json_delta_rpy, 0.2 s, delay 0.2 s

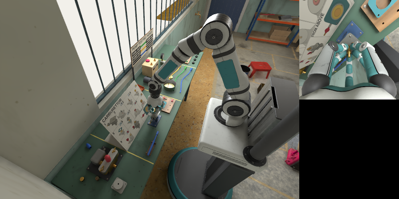R 480 -5 115, -1 1 -100, -97 24 1, 16, tips 0 -16 146, 16 -5 146, 9 13 147, -9 13 147, -15 -5 146. Base. Camera 236 612 935, 28 -62 -73, -91 -40 -1

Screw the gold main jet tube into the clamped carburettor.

{"arm": {"rotation": {"roll": 0.0, "pitch": 0.0, "yaw": -0.2}, "grip": 0.03, "thumb": {"thumb_x": 0.0, "thumb_y": 1.9, "thumb_z": 0.0}, "index": {"index_x": -2.6, "index_y": 1.3, "index_z": 0.2}, "middle": {"middle_x": -1.2, "middle_y": -1.5, "middle_z": 0.2}, "ring": {"ring_x": 1.1, "ring_y": -1.9, "ring_z": 0.2}, "little": {"little_x": 2.0, "little_y": 0.3, "little_z": 0.1}}}
